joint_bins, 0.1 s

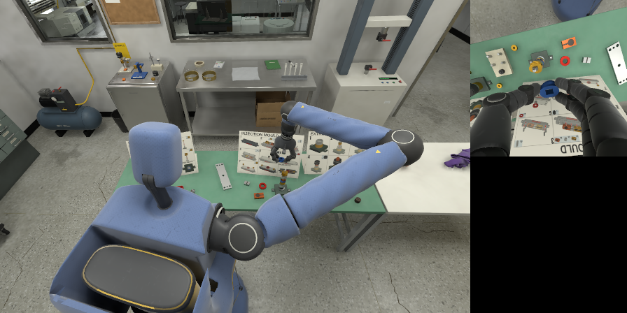R joints 122 53 -119 121 -76 13 68, 658 -323 1062, 3 2 -100, 6 100 2, 25, tips 0 -25 176, 15 21 178, -15 23 178. Torso joints 720. Base. Camera -201 -302 2012, 64 19 -74, 25 -97 -3

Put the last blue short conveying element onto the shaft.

129 131 126 128 128 127 125 17 128 128 128 128 128 128 128 128 128 127 128 128 128
